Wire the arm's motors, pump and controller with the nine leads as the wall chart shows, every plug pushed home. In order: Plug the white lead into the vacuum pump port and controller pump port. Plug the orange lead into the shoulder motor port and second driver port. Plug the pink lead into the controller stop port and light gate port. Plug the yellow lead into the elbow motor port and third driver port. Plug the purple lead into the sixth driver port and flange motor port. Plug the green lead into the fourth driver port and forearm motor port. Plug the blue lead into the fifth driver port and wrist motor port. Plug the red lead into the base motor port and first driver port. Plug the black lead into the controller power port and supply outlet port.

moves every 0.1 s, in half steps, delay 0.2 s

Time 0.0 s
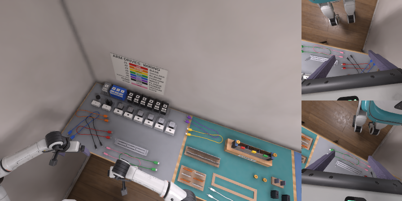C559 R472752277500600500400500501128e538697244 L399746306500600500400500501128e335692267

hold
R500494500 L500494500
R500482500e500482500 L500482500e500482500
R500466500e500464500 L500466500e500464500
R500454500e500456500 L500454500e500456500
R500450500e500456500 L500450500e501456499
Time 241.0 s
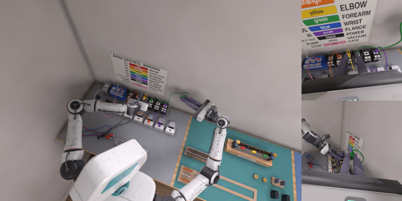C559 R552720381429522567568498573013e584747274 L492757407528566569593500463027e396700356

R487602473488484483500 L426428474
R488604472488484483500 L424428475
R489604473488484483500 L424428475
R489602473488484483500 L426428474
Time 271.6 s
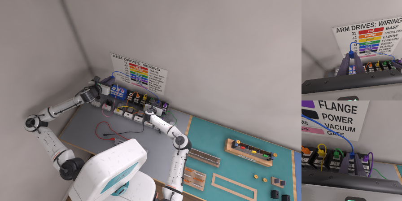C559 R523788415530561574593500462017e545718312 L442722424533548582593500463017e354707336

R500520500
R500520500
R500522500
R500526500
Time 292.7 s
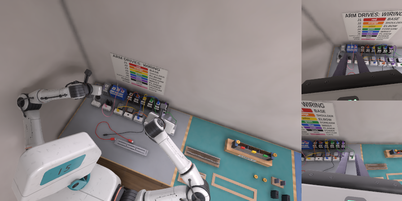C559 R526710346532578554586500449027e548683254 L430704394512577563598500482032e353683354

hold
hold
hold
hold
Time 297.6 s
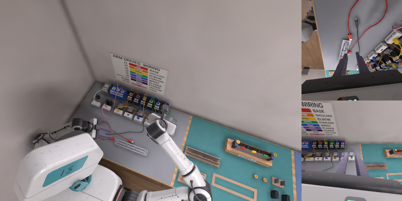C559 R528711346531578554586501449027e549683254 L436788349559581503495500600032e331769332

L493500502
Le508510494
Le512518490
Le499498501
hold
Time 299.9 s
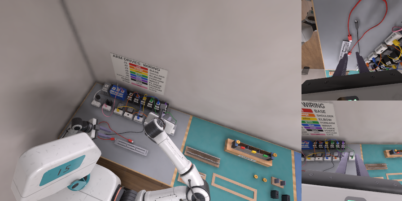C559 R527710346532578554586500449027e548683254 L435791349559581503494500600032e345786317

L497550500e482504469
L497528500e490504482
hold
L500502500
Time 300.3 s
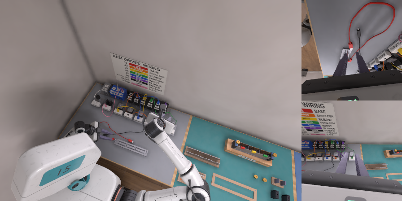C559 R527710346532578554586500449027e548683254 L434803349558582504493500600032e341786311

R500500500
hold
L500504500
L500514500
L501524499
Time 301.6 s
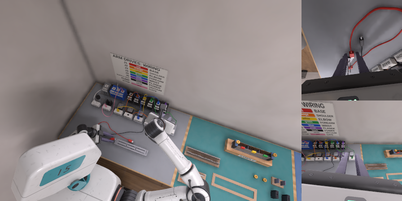C559 R527710346532578554586500449027e548683254 L434814349558581504493500600032e338787306

L500500500500500500468
L500500500
hold
hold
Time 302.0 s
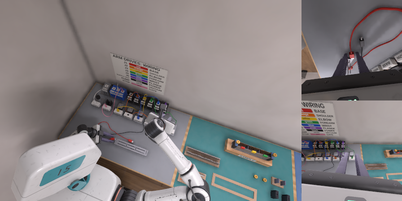C559 R527710346532578554586500449027e548683254 L434815349558581504493500600027e338787306

hold
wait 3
L499478501
L499452504
L500420511504502498500e517494538
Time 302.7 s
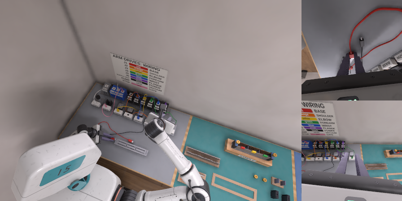C559 R527710346532578554586500449027e548683254 L434813349558581504493500600017e338787307

L502396516508506494500e521490550
L509386522512510490500e521484559
L515384528518512487500e521480562
L520382525524514484500e524478559
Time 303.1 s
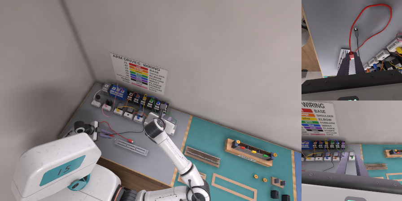C559 R527710346532578554586500449027e548683254 L434795352560579506496495600017e342785317

L523382519526514481500e524478556
L523380516529514481500e526474554
L524378515532514481500e528470554
L524378515535514481500e530466553
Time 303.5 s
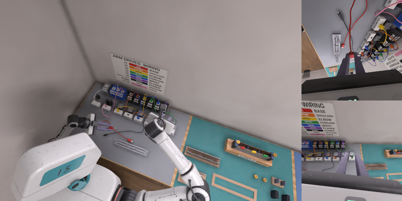C559 R527710346532578554586500449027e548683254 L439769357571570513504477597017e348779330

L524378512535514481500e530464550
L526378513538512481500e531460549
L526378513539510482500e532460547
L523378514541508481500
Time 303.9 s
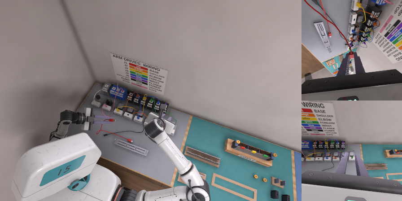C559 R527710347532578554586500449027e548683254 L444742360581554522509452587017e355770342

L523376514541508481500
L523376514542506482500
L523376514543504483500e532448536
L523376514543502483500e536448532
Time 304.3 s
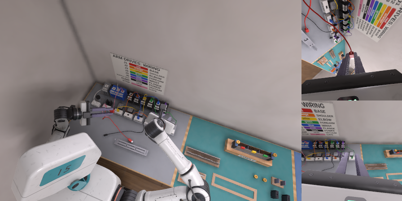C559 R527710346532578554586500449027e548683254 L450711363590532531505424564017e361759352

L522376515542500485500e530444529
L522378521542498485500e526442525
L522380526541496486500e527446520
L525384535538496486500
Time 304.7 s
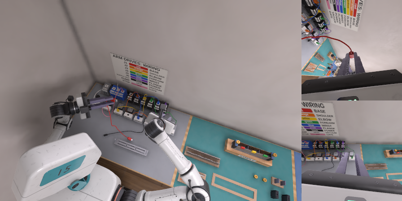C559 R527710346532578554586500449027e548683254 L455684367592511537496407537017e368746359

L528386543536494488500
L528396557535492489500
L529406569532492489500
L529426577527494489500
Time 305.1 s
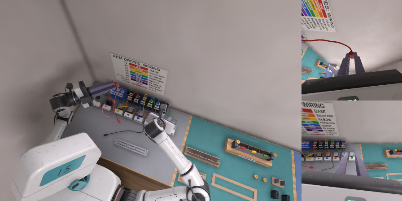C559 R527710346532578554586500449027e548683254 L460662375591494541488401513017e374733362

L527444576522494491500e525484499
L520464557515494495500
L511480535508496497500
L503492517
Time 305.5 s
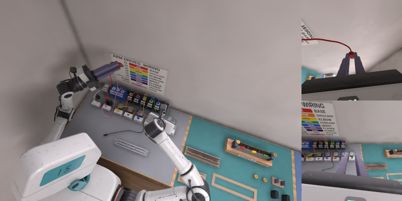C559 R527710347532578554586500449027e548683254 L467646390589481542482402493017e378728363

hold
hold
hold
hold
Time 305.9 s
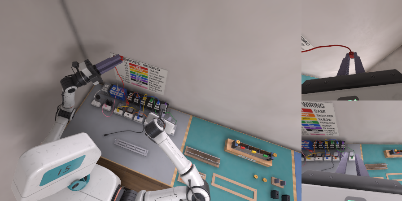C559 R527710347532578554586500449027e548683254 L467645393588479543481402490017e378728363

hold
hold
hold
hold
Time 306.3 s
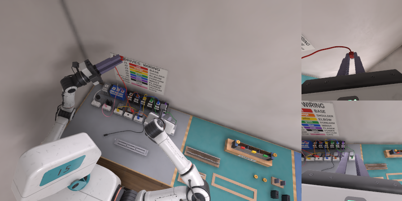C559 R527710346532578554586500449027e548683254 L468645393588479543481402491017e378728363

hold
hold
hold
hold
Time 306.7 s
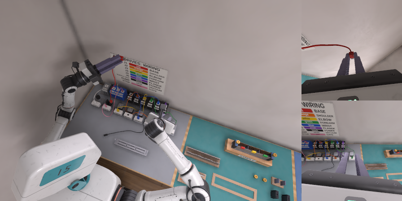C559 R527710346532578554586500449027e548683254 L468645393588479543481402491017e378728363

hold
hold
hold
hold
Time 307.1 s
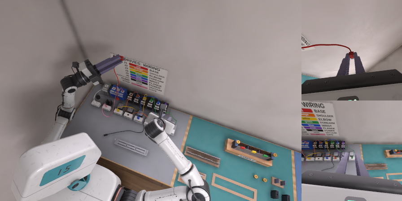C559 R527710346532578554586500449027e548683254 L467645393588479543481402491017e378728363

hold
hold
hold
hold
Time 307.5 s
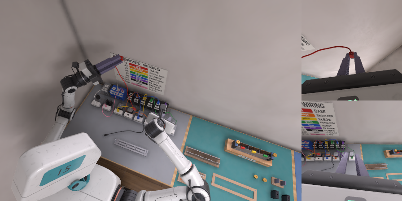C559 R527710346532578554586500449027e548683254 L467645393588479543481402491017e378728363

hold
hold
hold
hold
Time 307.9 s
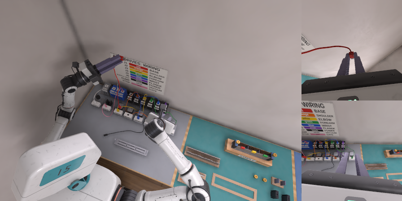C559 R527710346532578554586500449027e548683254 L467645393588479543481402491017e378728363

hold
hold
hold
hold
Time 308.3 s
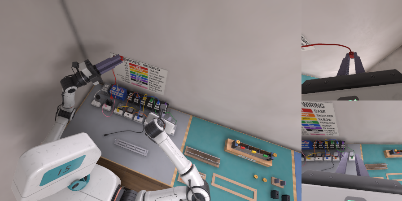C559 R527710346532578554586500449027e548683254 L467645393588479543481402491017e378728363

hold
hold
hold
hold
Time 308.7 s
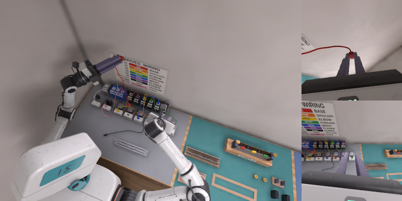C559 R527710346532578554586500449027e548683254 L467645393588479543481402491017e378728363

hold
hold
hold
hold
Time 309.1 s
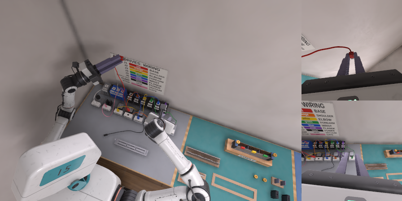C559 R527710346532578554586500449027e548683254 L467645393588479543481402491017e378728363

hold
hold
hold
hold
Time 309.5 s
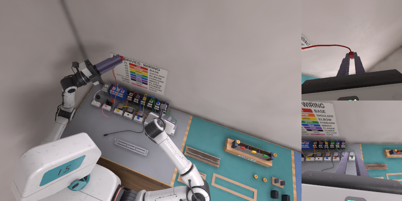C559 R527710346532578554586500449027e548683254 L467645393588479543481402491017e378728363

hold
hold
hold
hold
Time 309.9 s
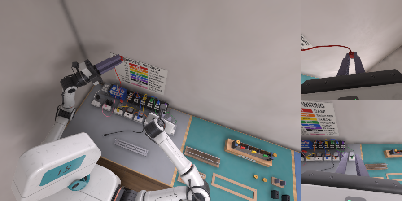C559 R527710346532578554586500449027e548683254 L467645393588479543481402491017e378728363

hold
hold
hold
hold
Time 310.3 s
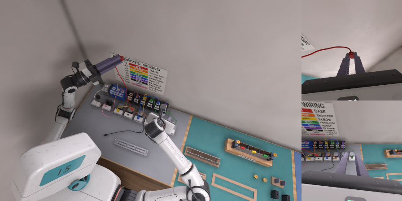C559 R527710346532578554586500449027e548683254 L467645393588479543481402491017e378728363

hold
hold
hold
hold
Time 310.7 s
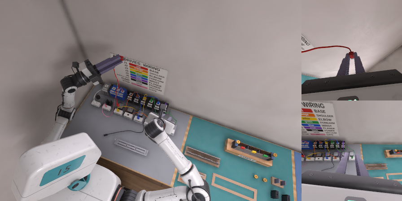C559 R527710346532578554586500449027e548683254 L467645393588479543481402491017e378728363

hold
hold
hold
hold
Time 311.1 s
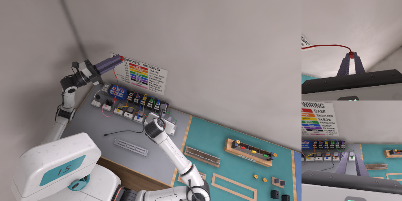C559 R527710346532578554586500449027e548683254 L467645393588479543481402491017e378728363

hold
hold
hold
hold
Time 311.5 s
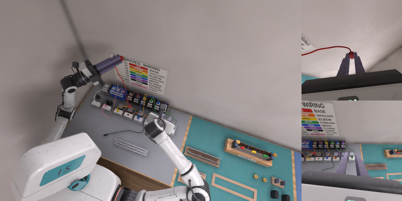C559 R527710346532578554586500449027e548683254 L467645393588479543481402491017e378728363

hold
hold
hold
hold
